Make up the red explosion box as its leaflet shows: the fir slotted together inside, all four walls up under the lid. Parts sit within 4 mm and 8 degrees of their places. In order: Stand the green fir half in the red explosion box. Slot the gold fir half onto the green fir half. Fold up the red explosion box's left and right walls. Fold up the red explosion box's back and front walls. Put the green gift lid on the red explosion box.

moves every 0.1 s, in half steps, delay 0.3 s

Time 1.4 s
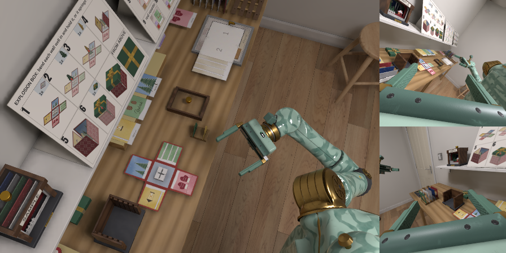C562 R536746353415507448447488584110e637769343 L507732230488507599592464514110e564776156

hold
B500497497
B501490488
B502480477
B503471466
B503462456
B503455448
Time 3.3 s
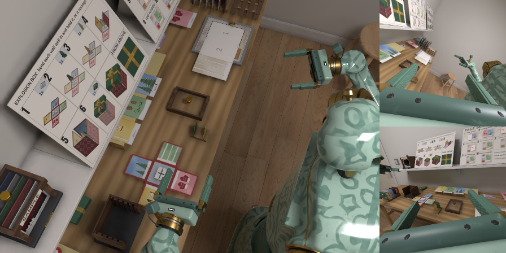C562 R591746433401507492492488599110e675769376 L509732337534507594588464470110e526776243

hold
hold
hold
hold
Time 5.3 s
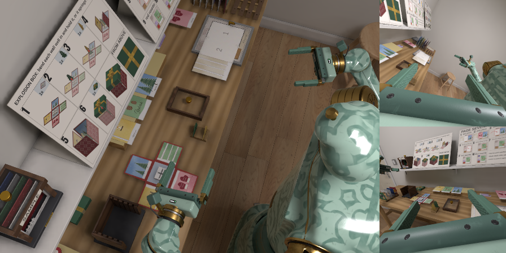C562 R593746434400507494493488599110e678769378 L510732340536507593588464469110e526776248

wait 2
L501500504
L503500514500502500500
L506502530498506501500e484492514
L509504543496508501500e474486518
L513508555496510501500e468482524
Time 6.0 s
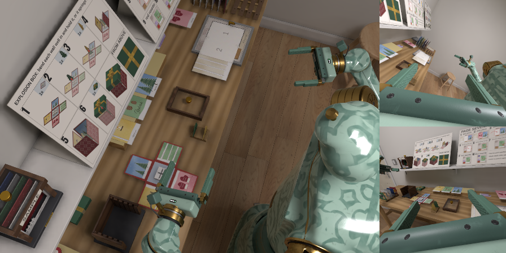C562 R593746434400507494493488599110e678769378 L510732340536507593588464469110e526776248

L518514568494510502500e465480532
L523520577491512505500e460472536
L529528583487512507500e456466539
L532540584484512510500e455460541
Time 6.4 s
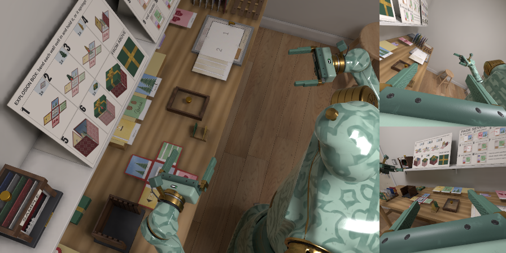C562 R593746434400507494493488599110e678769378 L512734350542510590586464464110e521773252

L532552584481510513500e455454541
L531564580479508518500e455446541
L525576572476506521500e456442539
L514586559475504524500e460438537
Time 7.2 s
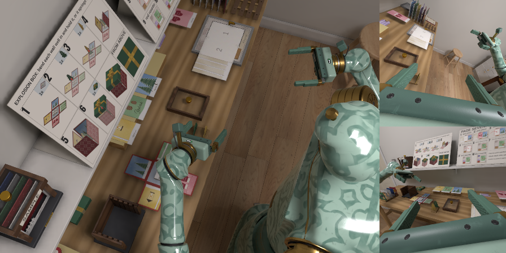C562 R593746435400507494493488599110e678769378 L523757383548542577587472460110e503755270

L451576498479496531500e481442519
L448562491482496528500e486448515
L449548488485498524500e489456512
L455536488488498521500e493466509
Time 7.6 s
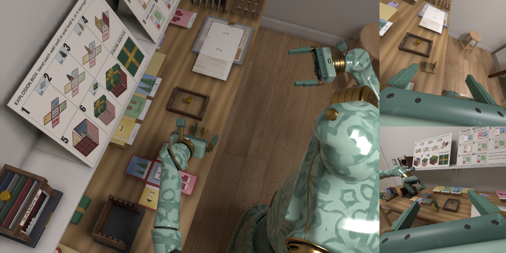C562 R593746435400507494493488599110e678769378 L516777386536564568592486465110e497742276

L466524489493498515500e494476506
L480512492494498508500e497484503
L492504496e499492503
hold
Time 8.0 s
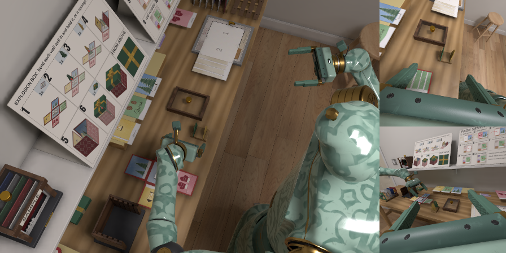C562 R593746435400507494493488599110e678769378 L506787384523575562594498467110e495733278

hold
hold
hold
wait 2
L503498501
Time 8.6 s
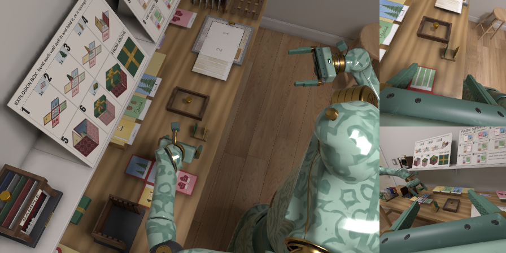C562 R593746435400507494493488599110e678769378 L505788383521577560595500467110e494730279

hold
L500498500
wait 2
R500502500
R500508500e502504499 L502498499e497504497
R500514500e502510499 Le492506496
R500518500e500516500 L500498500e490508497
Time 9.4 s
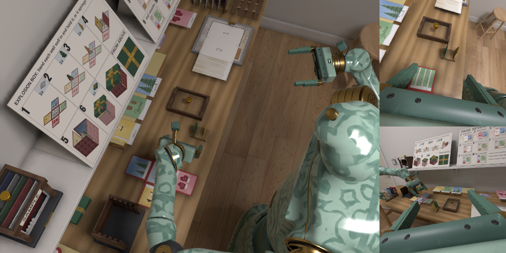C562 R593746434400507494493488599110e678769378 L505788384521577560595500467110e494730279

R500522500e499518498 Le490510497
R500526500e497522497 Le490512495
R500530500e497526497 L502496499e488514496
R500536500e496530495 Le486516496
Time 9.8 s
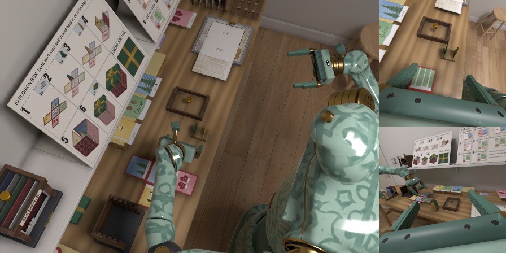C562 R593749435400507494493488599110e678771378 L505788384521577560595500467110e493731279

R500538500e494532496 Le484516497
R500540500e494534496 Le484518497
R499542498e494536494 Le484520497
R500544500e492536494 Le484520497
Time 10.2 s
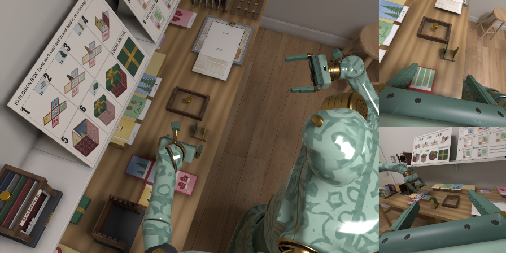C562 R593757435400507494493488599110e677776377 L505787383521577560595500468110e491735278

R500544500499500498500e492534494 Le485520499
R502542499e492532494 Le485520499
R501540497e491534493 Le485520499
R500540500e489534493 L502500499e483522500
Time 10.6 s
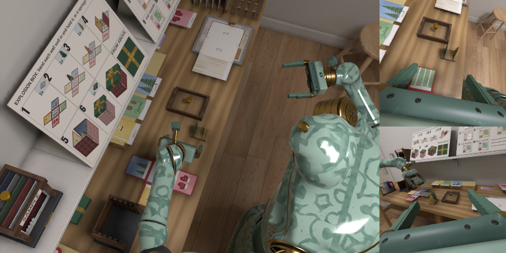C562 R593766435400507494493488599110e676783375 L505787383521577561595500468110e487739278

R500538500e490534495 L502500499e485520501
R500536500e492532494 Le485520501
R502532499e492528494 Le485518501
R502526499e492522496 L500500500e490516501
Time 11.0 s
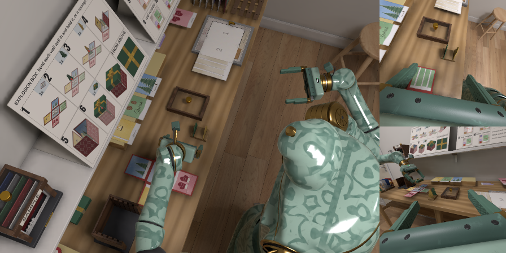C562 R593775435400507494493488599110e674791374 L505787383521577561595500468110e484743278

R502522499501500502500e494518496 Le492512501
R502516499e495514498 L502500499
R500512500e496512499 L502504499
R499506498
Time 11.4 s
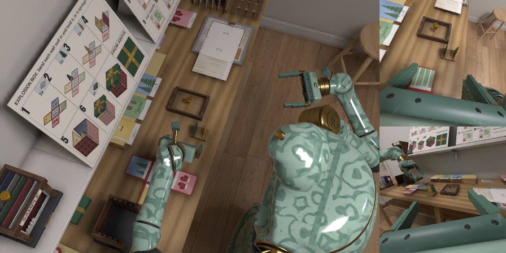C562 R593781435400507494493488599110e672797373 L504787383521577561595500468110e481747278

hold
hold
hold
hold
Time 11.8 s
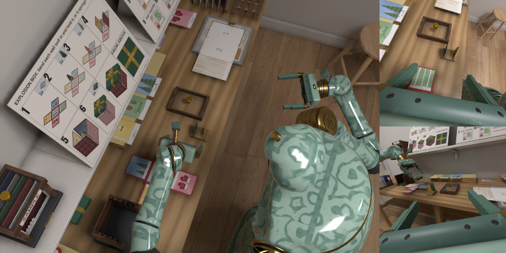C562 R593783434400507494493488599110e671799372 L505787383521577560595500468110e480748279

L500500500
L502502506500500500460
L505510515502500499460
L513522529502500499460
L521534548500502500460
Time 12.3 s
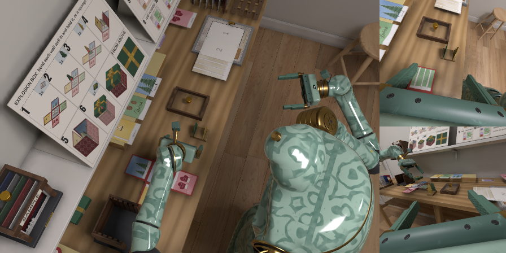C562 R593783434400507494493488599110e671799372 L505788383521577560595500467110e480748279

L527542563500502500460
L529546568500500500487
L527548563501500502497
L521548552
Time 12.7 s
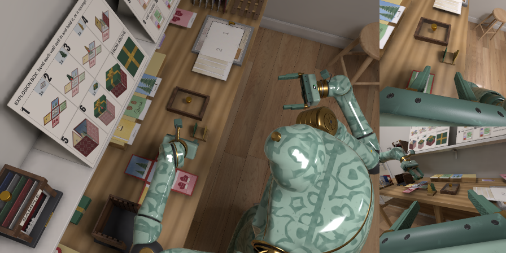C562 R593783434400507494493488599110e671799372 L507792390522577561594500467041e480751285

L515542543
L512538534
L509530525502500499497
L505518515
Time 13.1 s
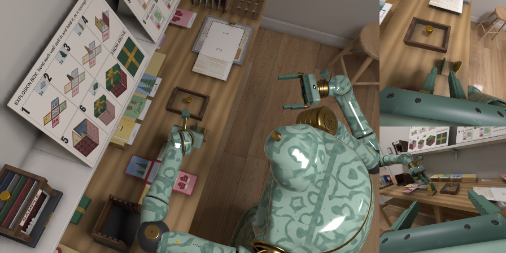C562 R593783434400507494493488599110e671799372 L513802403522577560594500466027e484756299

L502508506
L503502501
hold
hold
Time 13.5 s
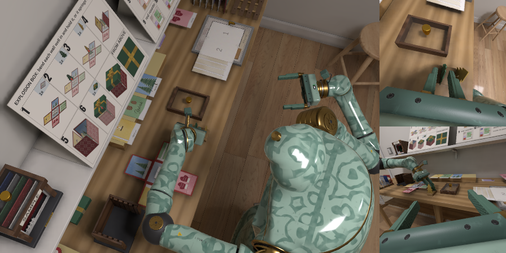C562 R593783434400507494493488599110e671799372 L515809409522576561594500466024e486761305

L500500500500500500476
hold
hold
hold
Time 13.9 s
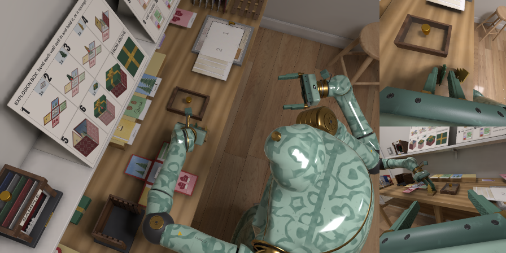C562 R593783434400507494493488599110e671799372 L515809409522576561594500466024e486761305

hold
hold
L500492500
L499482498
L496466489
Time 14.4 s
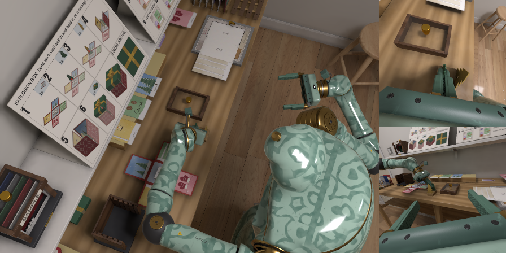C562 R593783434400507494493488599110e671799372 L515809409522576561594500466002e486761305

L491456474
L477454453498500501500
L463462437494500502500
L448476425492500503500
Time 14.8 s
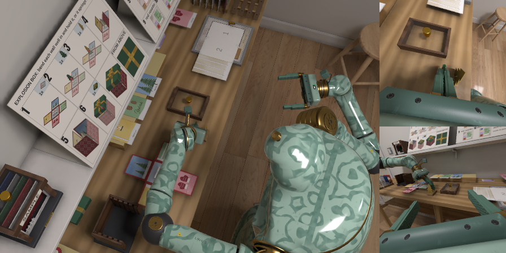C562 R593784435400507494493488599110e671799372 L514804407522576561594500466002e486759304

L435490419489500504500
L428496417487500505500
L426498418486500503500
L431500420488500502500
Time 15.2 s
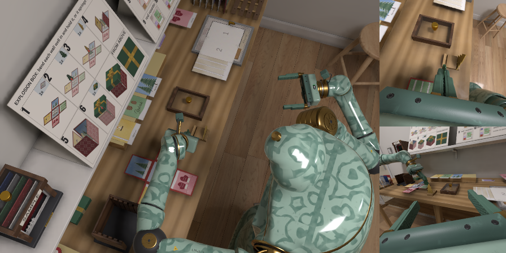C562 R593784434400507494493488599110e671799372 L505798394520579558594500467002e482753292

L437506425489500504500
L453514432
L467520442496500501500
L481520458
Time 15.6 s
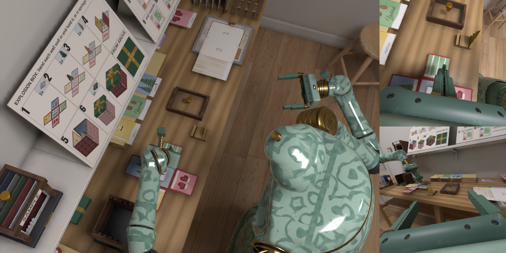C562 R593783434400507494493488599110e671799372 L490797377518584551594500467002e480750278

L491514474
L495506487
hold
L500500500498500501500
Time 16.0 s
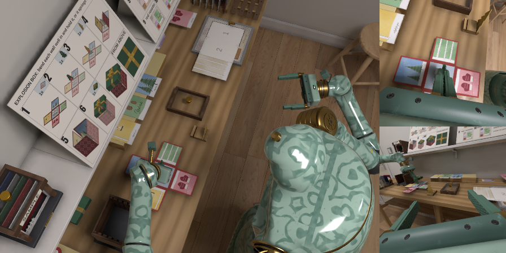C562 R593783434400507494493488599110e671799372 L484801366517585549594500467002e480751267

hold
L502500499
L501502497497500499500
L503506497
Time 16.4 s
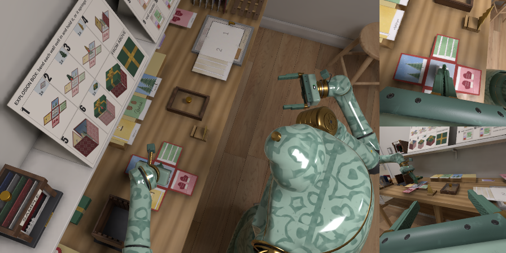C562 R593783434400507494493488599110e671799372 L483802365517586549594500467002e480751266

L502510499
L502510499
L502508499
L503508501
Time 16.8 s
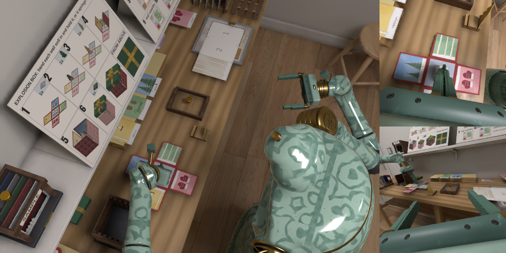C562 R593784434400507494493488599110e671799372 L484803365518586547594499467002e480751266

L502506506
L503504508
L501502504506500498500
L499502498513500495500
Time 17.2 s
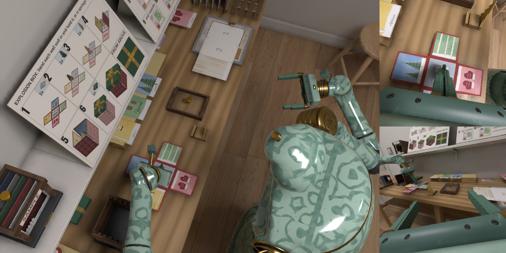C562 R593783434400507494493488599110e671799372 L484805365518586548594499467002e480752266

L498502494517500494500
L497502492518500496500
L500504494515500495500
L501506496509500497500
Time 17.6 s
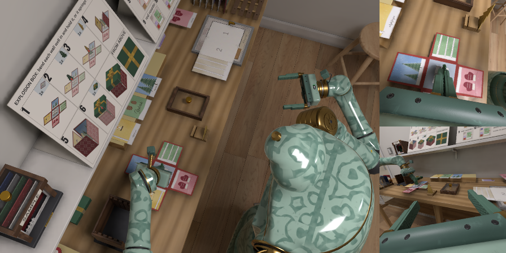C562 R593783434400507494493488599110e671799372 L484805366520583552594499467002e480755265

L499508498
hold
hold
L499500498500500500521
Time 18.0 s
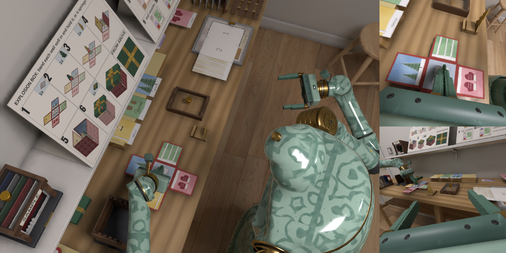C562 R593783434400507494493488599110e671799372 L484807365522577560594499466002e481759260

hold
hold
L502500499
L503498501
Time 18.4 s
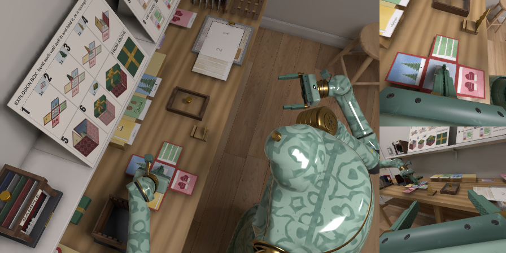C562 R593784434400507494493488599110e671799372 L484807364522577560594499466016e481760260

L502488506e498486505
L504474511500500500505
L511454519
L521440529
L541446538498500501500
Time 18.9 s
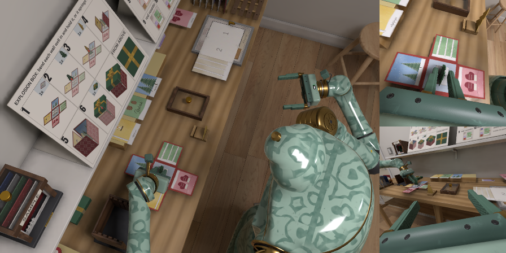C562 R593784434400507494493488599110e671799372 L484806365522577560594499466023e481759260

L563464546496500501500
L579480550496500501500
L589490553496500501500
L593494554
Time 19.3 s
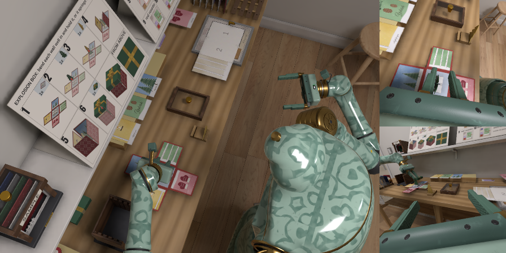C562 R593783434400507494493488599110e671799372 L488796371522578559594499467028e480753266

L592498555497502503500
L577508555
L560518555498500501500
L535522545
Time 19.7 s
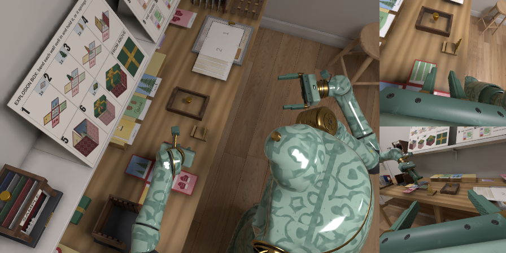C562 R593784434400507494493488599110e671799372 L506793382521580557594499467028e480749280

L520520531
L508512516
L502504506
hold
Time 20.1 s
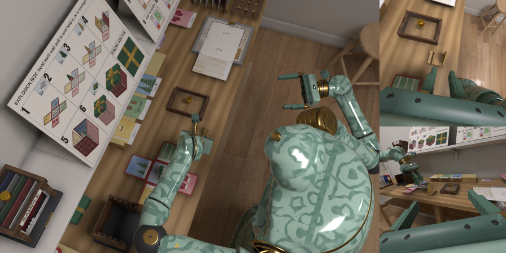C562 R593784435400507494493488599110e671799372 L519796393520581555594500466028e482749295

hold
hold
L501506504
L505516509
L508530516
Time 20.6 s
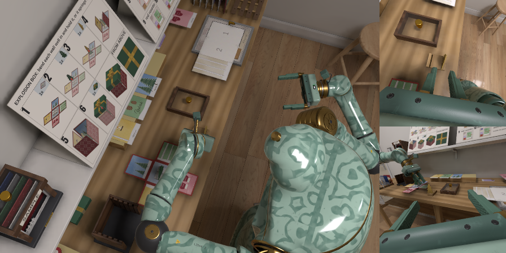C562 R593784434400507494493488599110e671799372 L520798395520581555594500466028e483750297

L511540524500500500497
L509542525
L510536522
L505524515
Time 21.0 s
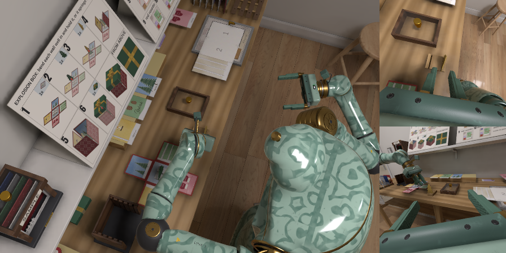C562 R593783434400507494493488599110e671799372 L521802397520581555594500466028e484752299

L505516509
hold
hold
L500498500
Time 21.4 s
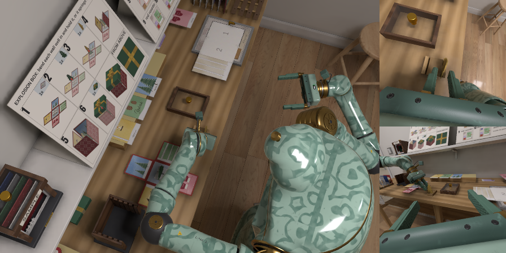C562 R593784434400507494493488599110e671799372 L523809402520581555594500466025e486757304

L500498500500500500476
hold
hold
hold
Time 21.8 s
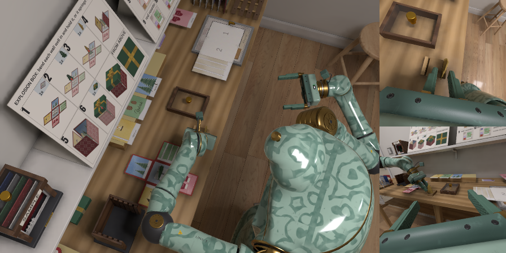C562 R593784434400507494493488599110e671799372 L523810403520581555594500466025e486758305

L500500500
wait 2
L500490500
L499480498501498502500
L494468494501490502500
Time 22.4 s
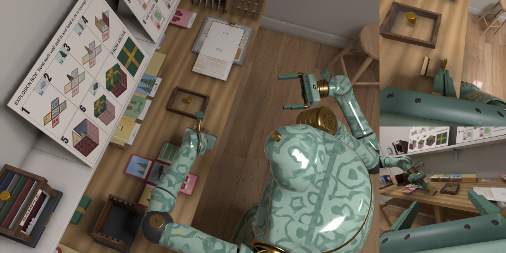C562 R593783434400507494493488599110e671799372 L523810403520581555594500466001e486758305

L488460489500482500500
L481460483499474498500
L477462476500466500500
L474464473500462500500
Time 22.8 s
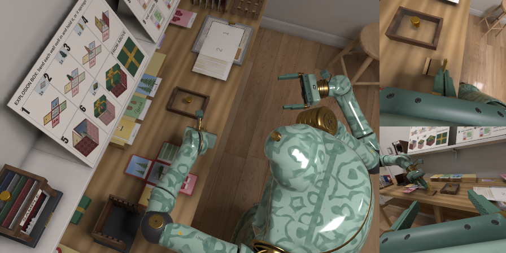C562 R593784434400507494493488599110e671799372 L522805402517581556596500471001e485755304

L474464473500462500500e498460482
L472466474498462501500
L470470470498460501500
L469476466498460501500
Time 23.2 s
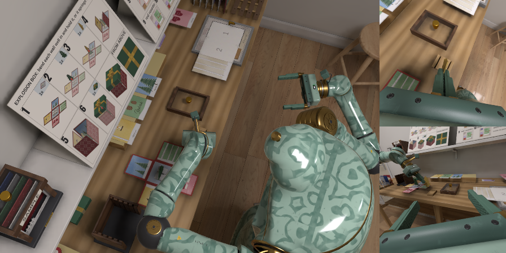C562 R593783434400507494493488599110e671799372 L517797397503581559600500496001e484749300

L466482465500462500500
L466484463500462500500
L466486463498460501500
L466486463498460501500
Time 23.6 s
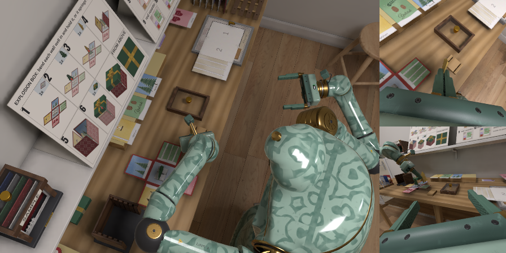C562 R593784434400507494493488599110e671799372 L510791391485581557597500524001e484741296

L465486461498462501500
L465484461498462501500
L467486461498462501500
L467490461500460500500
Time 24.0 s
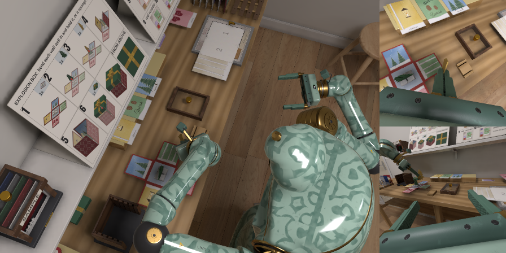C562 R593784435400507494493488599110e671799372 L503788383470581550586500551001e484737293

L467496461498460501500
L470502462498460501500
L471506466498462501500
L473508465498462501500
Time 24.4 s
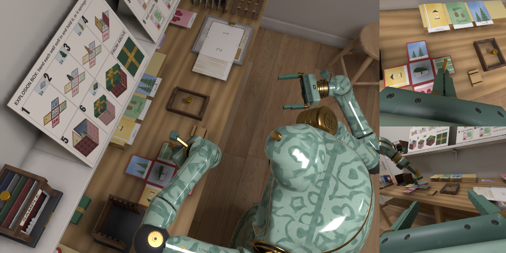C562 R593784434400507494493488599110e671799372 L495786374457581539568500574001e484732290

L473508465500464500500
L480506473500472500500
L487504481498480501500
L495502491
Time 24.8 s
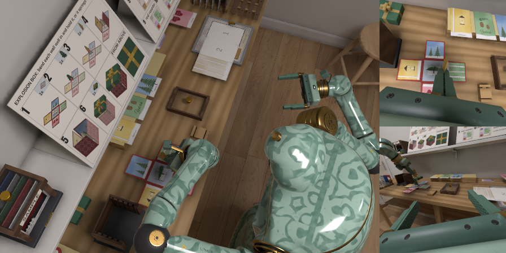C562 R593784434400507494493488599110e671799372 L489787367447581525545501589001e485730290

hold
hold
hold
L501502497502500499500
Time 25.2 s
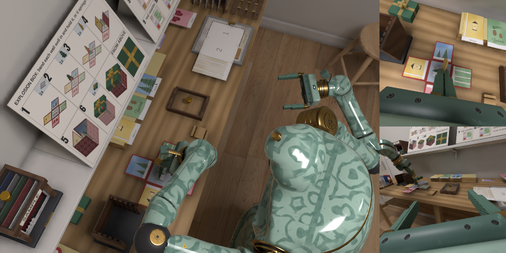C562 R593784434400507494493488599110e671799372 L486788364445581518534502594001e485729290

L501506497
L499508498502498499500
L500510500
L500510500
L502510499
